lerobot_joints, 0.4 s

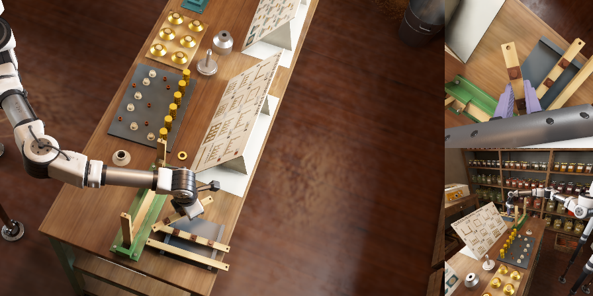R joints 46 94 -98 65 -78 75 -33, 891 -129 887, 12 13 -98, 76 -65 1, 19. Torso joints 639. Base. Camera 1015 -739 2404, -6 49 -87, 94 32 12
{"j1.pos": 46.4, "j2.pos": 94.0, "j3.pos": -98.4, "j4.pos": 65.3, "j5.pos": -77.8, "j6.pos": 75.4, "j7.pos": -32.5, "grip.pos": 17, "t1.pos": 639.2, "forward.pos": 0.0, "left.pos": 0.0, "turn_left.pos": 0.0}

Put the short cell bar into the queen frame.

{"j1.pos": 49.8, "j2.pos": 93.8, "j3.pos": -96.2, "j4.pos": 69.6, "j5.pos": -76.0, "j6.pos": 79.9, "j7.pos": -56.5, "grip.pos": 9, "t1.pos": 639.2, "forward.pos": 0.0, "left.pos": -0.1, "turn_left.pos": 0.0}
